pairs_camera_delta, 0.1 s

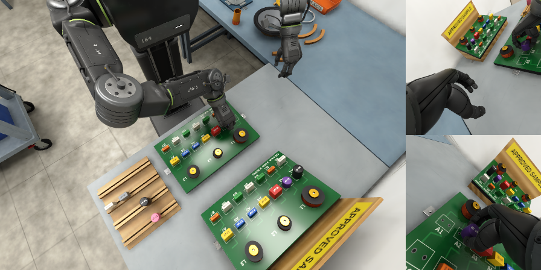R 91 -51 725, 2 35 94, 60 74 -29, 21, tips 13 22 104, 20 56 105, 5 56 105, -9 36 47, -18 35 43. L 282 -244 674, 1 35 94, -25 -91 34, 39, tips 12 -14 105, 20 -65 106, 5 -65 105, -8 -33 56, -18 -32 50. Base. Camera 702, -2 -35 -94

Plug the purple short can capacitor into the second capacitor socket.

R: position x=+0 y=+1 z=+2 grip=-15 thumb thumb_x=+2 thumb_y=+18 thumb_z=-6 index index_x=-2 index_y=-10 index_z=-2 middle middle_x=+0 middle_y=-7 middle_z=-2 ring ring_x=+0 ring_y=+0 ring_z=+0 little little_x=+0 little_y=-1 little_z=+1 | L: grip=+1 thumb thumb_x=+0 thumb_y=+0 thumb_z=+0 index index_x=+0 index_y=+0 index_z=+0 middle middle_x=+0 middle_y=-1 middle_z=+0 little little_x=+0 little_y=+0 little_z=+0 | base forward=+0 left=+0 turn_left=+0.0
